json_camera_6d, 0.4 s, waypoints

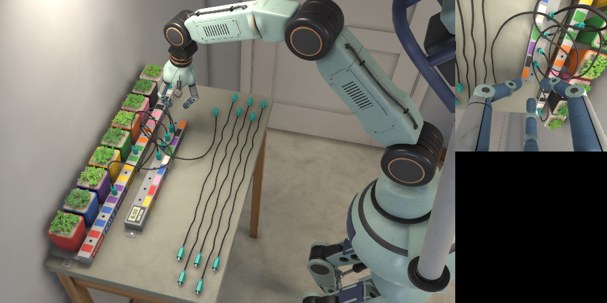R -143 -148 1361, -13 62 78, -86 -46 22, 36, tips 0 -26 147, 23 13 147, -22 13 147. Base. Camera 1909, 0 -67 -74
{"arm": {"position": [-0.143, -0.148, 1.361], "rotation": [-0.490, 0.641, -0.591, -0.862, -0.456, 0.220], "gripper": 0.036, "thumb": [0.000, -0.026, 0.147], "index": [0.023, 0.013, 0.147], "middle": [-0.022, 0.013, 0.147]}, "base": [0.000, 0.000, 0.000]}

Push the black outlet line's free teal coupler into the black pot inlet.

{"arm": {"position": [-0.118, -0.171, 1.364], "rotation": [-0.099, 0.734, -0.672, -0.995, -0.091, 0.047], "gripper": 0.036, "thumb": [0.000, -0.027, 0.147], "index": [0.023, 0.014, 0.147], "middle": [-0.022, 0.013, 0.147]}, "base": [0.000, 0.000, 0.000]}
